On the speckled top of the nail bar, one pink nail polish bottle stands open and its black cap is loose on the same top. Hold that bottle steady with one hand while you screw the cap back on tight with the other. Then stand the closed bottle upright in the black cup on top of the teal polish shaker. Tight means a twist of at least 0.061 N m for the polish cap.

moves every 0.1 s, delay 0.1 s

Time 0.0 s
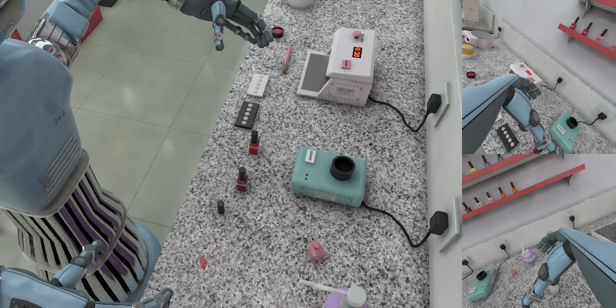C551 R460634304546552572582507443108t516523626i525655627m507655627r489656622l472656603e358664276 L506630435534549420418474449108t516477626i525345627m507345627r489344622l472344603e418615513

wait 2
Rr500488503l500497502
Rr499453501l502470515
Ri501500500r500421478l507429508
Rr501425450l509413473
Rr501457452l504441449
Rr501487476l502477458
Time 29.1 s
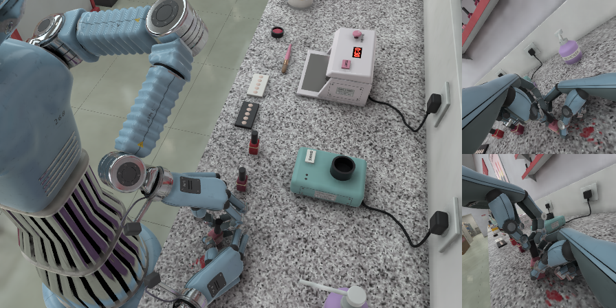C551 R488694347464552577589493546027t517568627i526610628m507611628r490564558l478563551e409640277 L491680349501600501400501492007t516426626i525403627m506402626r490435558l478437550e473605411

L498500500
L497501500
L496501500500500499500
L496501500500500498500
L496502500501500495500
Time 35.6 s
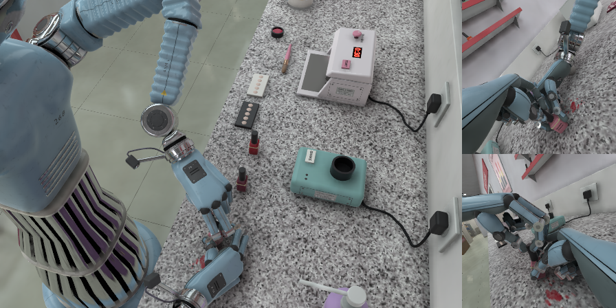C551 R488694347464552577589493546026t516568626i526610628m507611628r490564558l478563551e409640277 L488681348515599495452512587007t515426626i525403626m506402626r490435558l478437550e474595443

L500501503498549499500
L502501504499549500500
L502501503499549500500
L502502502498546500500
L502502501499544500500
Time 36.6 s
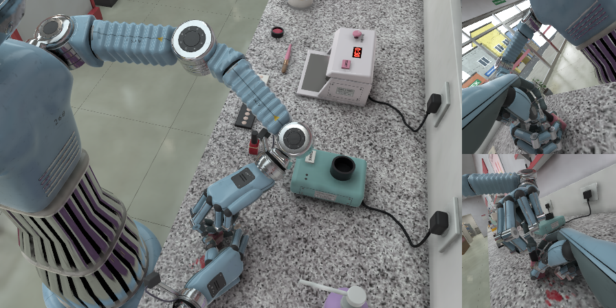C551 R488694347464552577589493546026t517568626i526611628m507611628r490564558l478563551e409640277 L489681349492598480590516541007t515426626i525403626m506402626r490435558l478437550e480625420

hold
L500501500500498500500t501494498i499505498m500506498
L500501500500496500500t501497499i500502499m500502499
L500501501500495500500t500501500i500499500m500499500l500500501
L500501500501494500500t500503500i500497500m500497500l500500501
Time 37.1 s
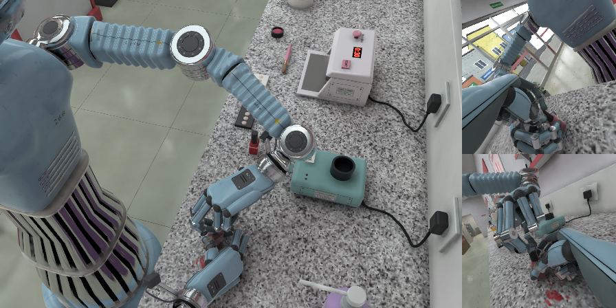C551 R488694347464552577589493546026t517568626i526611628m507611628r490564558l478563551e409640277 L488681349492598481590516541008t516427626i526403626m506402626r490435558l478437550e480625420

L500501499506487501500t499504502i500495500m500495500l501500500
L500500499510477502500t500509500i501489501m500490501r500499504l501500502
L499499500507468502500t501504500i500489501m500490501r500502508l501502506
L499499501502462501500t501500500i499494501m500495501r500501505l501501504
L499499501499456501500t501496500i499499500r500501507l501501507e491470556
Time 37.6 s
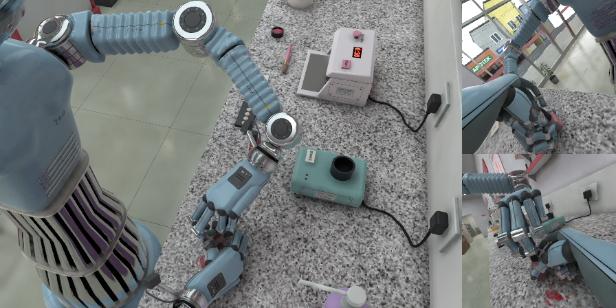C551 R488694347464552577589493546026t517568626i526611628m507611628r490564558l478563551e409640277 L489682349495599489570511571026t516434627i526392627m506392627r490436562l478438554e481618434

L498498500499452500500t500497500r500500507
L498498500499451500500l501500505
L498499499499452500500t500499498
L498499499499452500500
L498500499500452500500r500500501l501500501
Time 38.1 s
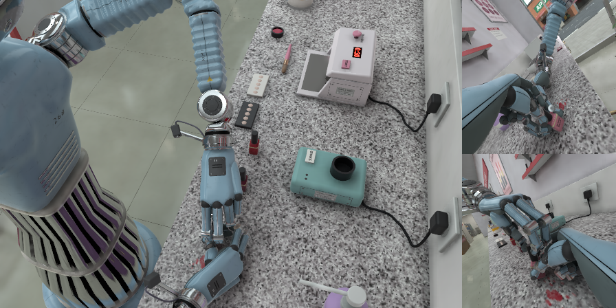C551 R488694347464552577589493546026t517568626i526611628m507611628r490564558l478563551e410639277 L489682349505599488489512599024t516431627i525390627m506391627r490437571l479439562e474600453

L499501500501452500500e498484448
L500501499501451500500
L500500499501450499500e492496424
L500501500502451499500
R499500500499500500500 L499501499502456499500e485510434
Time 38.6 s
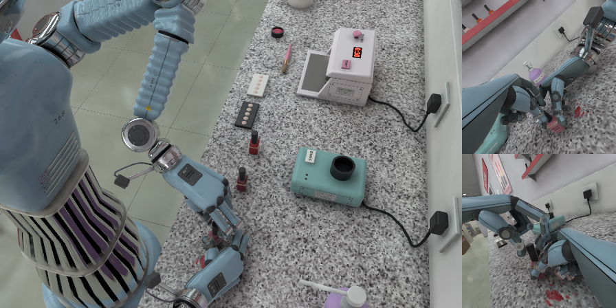C551 R488694347464552577589493546026t517568626i526611628m507611628r490564558l478563551e410640277 L489682348512599496414512549024t516431626i525390627m507391627r490437572l479439563e472594424

R500500500 L498500498501463500500
L497500499501475500500
L498501500501489500500
hold
hold
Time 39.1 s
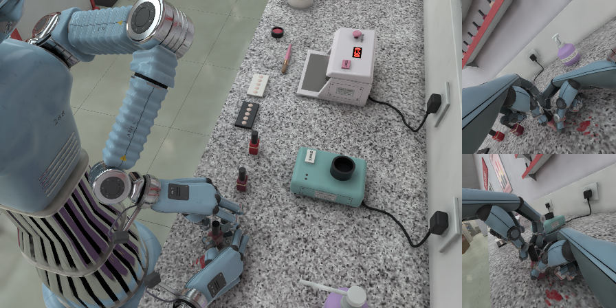C551 R488694347464553577589494546026t517568626i526611628m507611628r490564558l478563551e410639277 L488682349512599505401512495024t516431626i525390627m506391627r490437572l479439563e467599402

hold
Lt500497501i500505500m500505500
Lt500496500
Lt500496500i500505500m500505500
Li500505500m500505500
Li500505500m500505500
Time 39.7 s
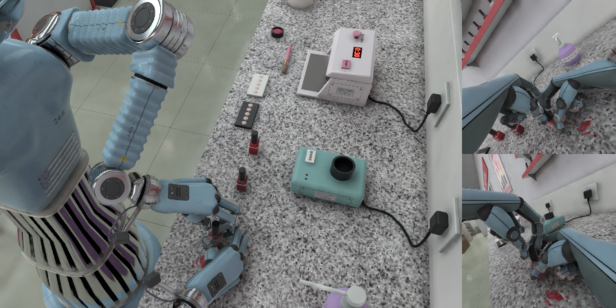C551 R488694347464553577589494546026t517568626i526611628m507611628r490564558l478563551e410639277 L488682349512599505401512495016t516428627i525395627m506396627r490437572l479439563e467599402

Lt500501500i500505500m500505500
Lt500493498i500501499m500501499r500500499
Lt501485496i499504499m500503498r500500496l501500497
Lt502479493i498507498m500507497
Lt502480492i498510497m500510496r500500496l501500496
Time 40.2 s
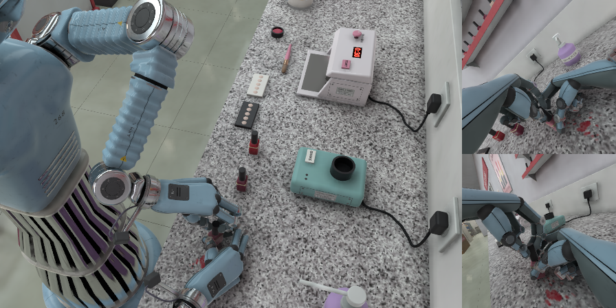C551 R488694347464553577589494546026t517568626i526611628m507611628r490564558l478563551e410639277 L488682349512599505401512495009t516424627i526398627m506399627r491437571l479439562e467599402

L501499500500508500500t502482493r500500496l501500496e501495507
L501499501500522500500t502483493i498512496r500500496
L501499502499535500500r500500496l501500497e510485542
L501500502499544500500r499500496l500500497
L500500502500549500500
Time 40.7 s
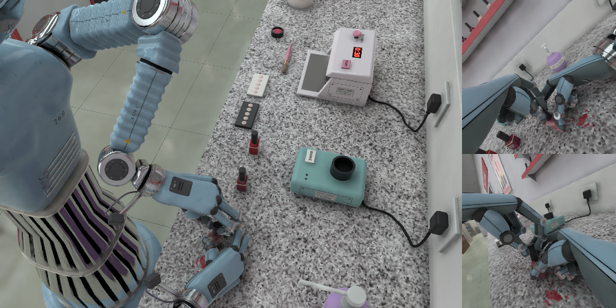C551 R488694346464553577589494546026t517568626i526611628m507611628r490564558l478563551e410639277 L488682348512599501404512525007t515422626i526398627m507399627r491437564l479439556e470595412

L500499502499550500500t503483493i498511497r499500496l500500497e508501575
L500499501499550500500
L499499501499549500500r500499497l500499497
L500499502499548500500
L501500502499548500500
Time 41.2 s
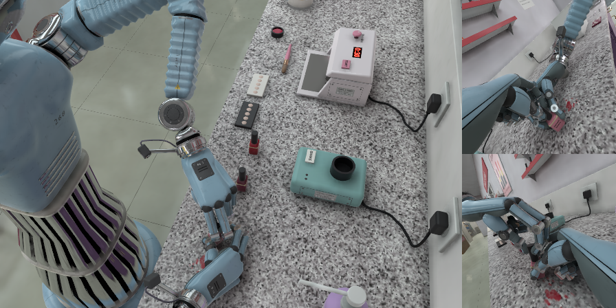C551 R488694346464553577589494546027t516568626i526610627m507611628r490564558l478563551e409639276 L489683348508599491464512592007t516422626i526398627m507399627r490437559l478438552e474597448

L501500501500548500500r499498499
L501500501500549501500
L500500501500548501500
R500500500 L499500500500543501500
L499500499501539501500
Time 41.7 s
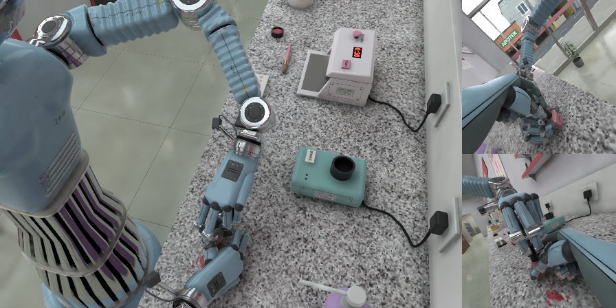C551 R488694347464553577589494546027t517568626i526611628m507611628r490564558l478563551e409639277 L489683349498599487553512584006t519421626i527398627m507399627r490436558l478438551e480614444

L499500499501535501500
L499500499501530500500
L497500499501521500500i497514496m499506498
hold
hold
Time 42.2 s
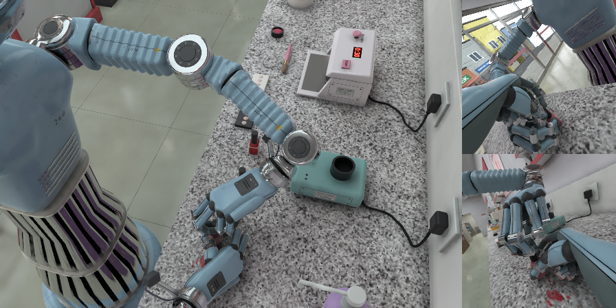C551 R488694347464553577589494546027t517568626i526611628m507611627r490564558l478563551e409639277 L490683349491599491591512540005t519421626i527396628m506403626r490436558l478438551e478628412

hold
hold
Rt500506499i499495499m500495499 Lt498485494
Rt500499500i500499500m500499500l500500501
Rt500498500i500502500m500502500l500500501
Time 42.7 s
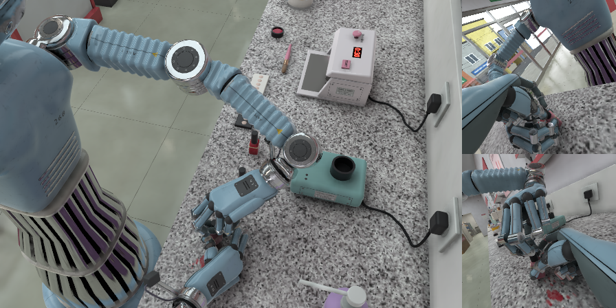C551 R488694347464553577589493546027t517567626i526611628m507611627r490564558l478563551e409639277 L489683349491599491591512539004t519420626i527396628m506403626r490436558l478438551e477629411

Rt500496500i500504500m500504500l500500499
Rt499492501i500510500m500510500r500500502l501500502
Rt499490501i500510500m500509500r500500505l502497505
Rt499492501i500505500m500505500r500499505l501499505
Rt499498500r500499508l502499507
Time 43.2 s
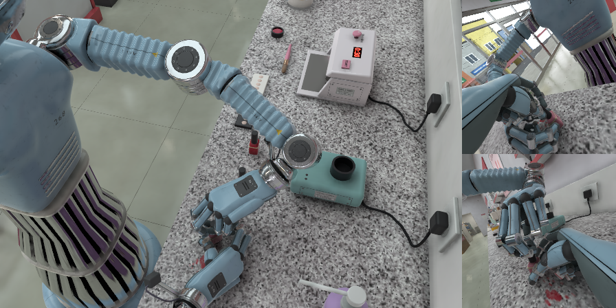C551 R488694347464553577589494546047t517558628i526621628m507621628r490564561l478561555e410639277 L489683349490599492591512539004t517420626i527397628m506401626r490436558l478438551e477629411

R501497497m500499500r500500505 L501493501
R505493492t500502500r500501504l501500505 L503482502
R508488487r500500503 L508472504500496500500
R509485484r500500503l501500502 L516467509500487500500
R507486481 L525467514500479500500
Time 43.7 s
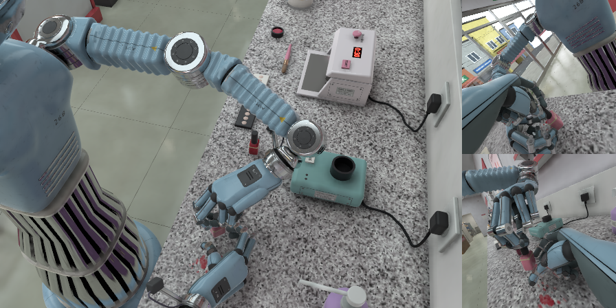C551 R491690342464553577589494546047t516558628i526621628m507621628r490564569l479561562e410638277 L492674350491599491589512544005t516420626i527397628m506401626r490436558l478438551e478625412

R503488480r500500502 L531471517500473500500
R500491481r500499502 L534477518499470500500
R498494485 L536481519499469500500
R498496490 L538484520500469500500
L539487520500469500500
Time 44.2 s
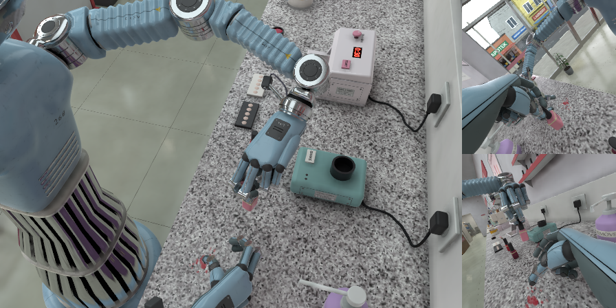C551 R492685333464553577589494546046t516558628i526621628m507621628r491563572l479561563e409635276 L511661360497599488554512583005t516420626i527397628m506401627r490436558l478438551e480613437

L539490520499469500500e491484534
L539491521499469500500
L540493521500469500500i496514495
L540496520500469499500
L540497520500469499500
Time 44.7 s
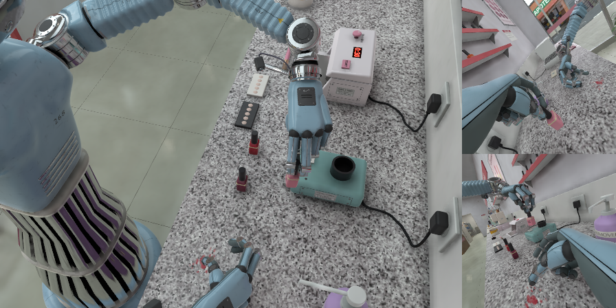C551 R492685332464553577589494546046t516558628i526621628m507621628r491563572l479561563e409634276 L533656371503599488497512599005t516420626i526397627m506401627r490436558l478438551e475604455

L540498520500469499500
L540500519501472499500
L540502519501476499500
L536505517500483499500
L529508514
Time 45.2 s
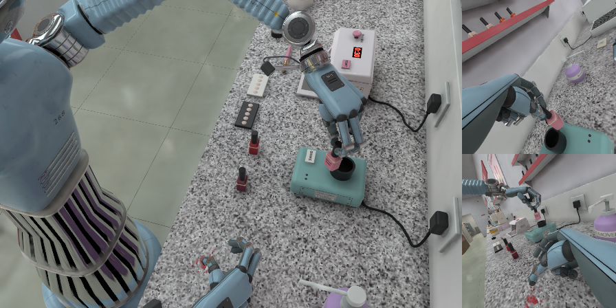C551 R492685332464553577589494546046t516558628i526621628m507621628r491563572l479561563e409634276 L556656382509599491448512585005t515420626i526396627m506401626r490436558l478438551e472599457

L519508509501498499500
L507505503
L500500500
hold
hold
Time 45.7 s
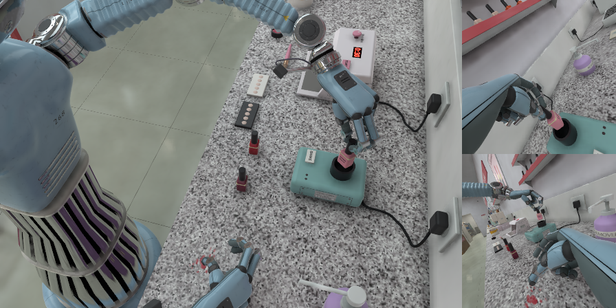C551 R492685332464553577589494546046t516558628i526621628m507621628r491563572l479561563e409634276 L562658385510599492445512583005t515420626i526396627m506401626r490435558l478438551e475603454

hold
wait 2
L500503502
L500506504501500499500
L500510503
L500512501
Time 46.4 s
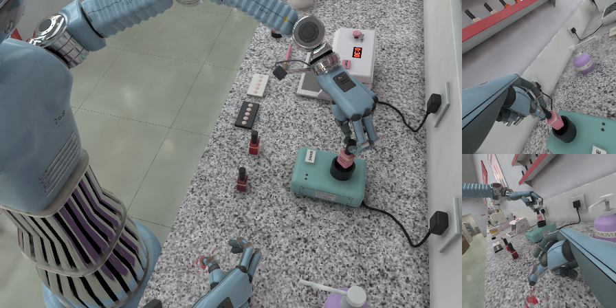C551 R492685332464553577589494546046t516558628i526621628m507621628r491563572l479561563e409634276 L563660386511599493445512583005t515420626i526396627m506401626r490435558l478438551e475603455

L500513500
L500512500
L499510500
L499507500
L499503500
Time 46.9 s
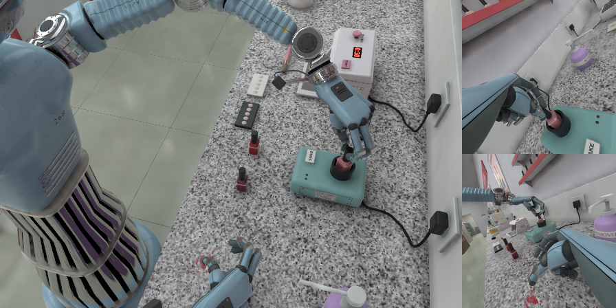C551 R492685332464553577589494546046t516558628i526621628m507621628r491563572l479561563e409634276 L563667386511599493445512583005t515420626i526396627m506401626r490435558l478438551e476607455

Lt503486494i497515495
hold
hold
hold
hold
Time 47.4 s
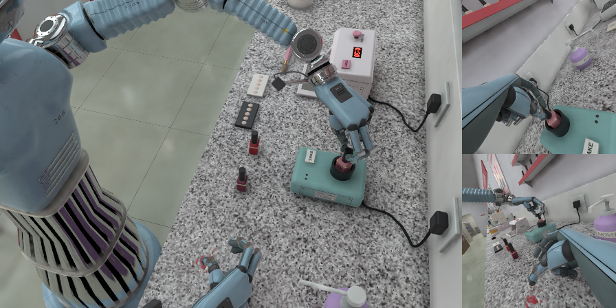C551 R492685332464553577589494546046t516558628i526621628m507621628r491563572l479561563e409634276 L562667386511599493445512583005t516420626i525396627m506401626r490435558l478438551e476607455

L500500501500502500500t501493497i499508498m500503499
L500500501500504500500t500499500i500501500m500501500
L500500500500505500500t500502500i500498500m500498500
L500500500500505500500t500503499i499496500m500495500
L500500500500505500500t500507502i500490500m500488500r500500502l500500502
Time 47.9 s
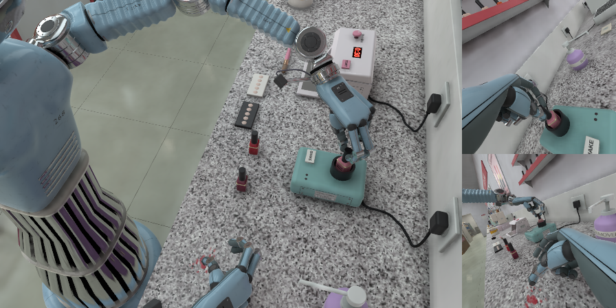C551 R492685332464553577589494546046t516558628i526621628m507621628r491563572l479561563e409634276 L563667386511599493451512586009t516422626i526394627m505400626r490435558l478438551e477609455

L499498500500504500500t500522501i501480500m500474500r501504505l500500504
L498488501t500520502i500478499m501477500r500501508l501501505
L497478501500501499500t500513500i500490499m501487500r500500505l502501508
L493472502499500497500t500507501i499499500r500500503l502501506
L488471504498499494500t500506499r500500503l502501504
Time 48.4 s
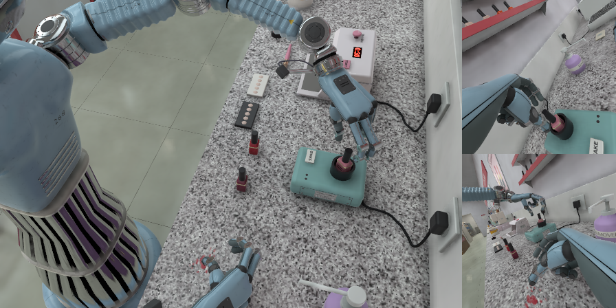C551 R492685332464553577589494546046t516558628i526621628m507621628r491563572l479561563e409634276 L562661386511599492455512588055t516445630i526373627m506374627r490437565l479439559e477609455

L483474507496498490500t500502498l501500502
L480479507494497486500r500500503l501500502
R499500500 L477483507494496485500r500500503
L474486508494497485500
L473491508494497486500r500500503
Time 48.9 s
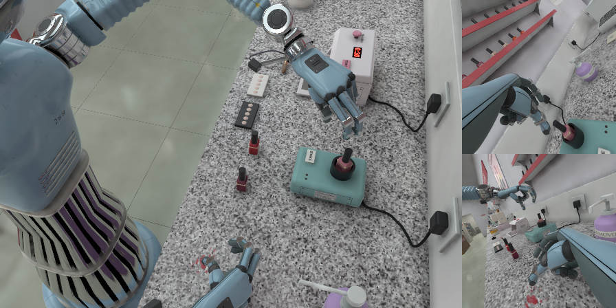C551 R492685332464553577589494546046t516558628i526621628m507621628r491563572l479561563e409634276 L552649390535592485455531584056t516447628i525375627m506374627r491437569l479440563e466600472

L475494508495497487500
L480496506496498490500
L485497504497499493500
L492499502498500496500
hold
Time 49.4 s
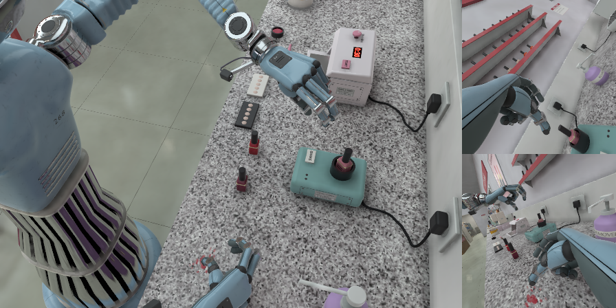C551 R492685332464553577589494546046t516558628i526621628m507621628r491563572l479561563e409634276 L542645393554582480459546579056t516447628i525375627m506374627r491437572l480440563e458606488

hold
hold
hold
L499500500
hold
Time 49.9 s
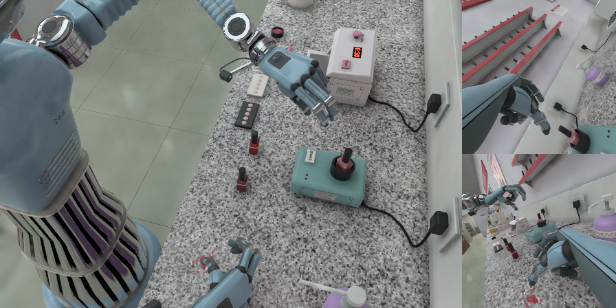C551 R492685332464553577589494546046t516558628i526621628m507621628r491563572l479561563e409634276 L542645393554582479460547579056t516447628i525375627m506374627r491437572l480440563e457607489

hold
hold
hold
hold
hold
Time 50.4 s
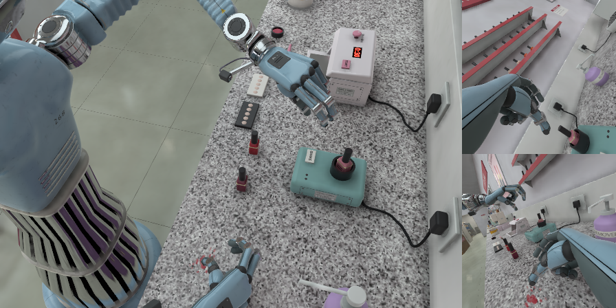C551 R492685332464553577589494546046t516558628i526621628m507621628r491563572l479561563e409634276 L542645393554582479460547579056t516447628i525375627m506374627r491437572l480440563e457607489

done
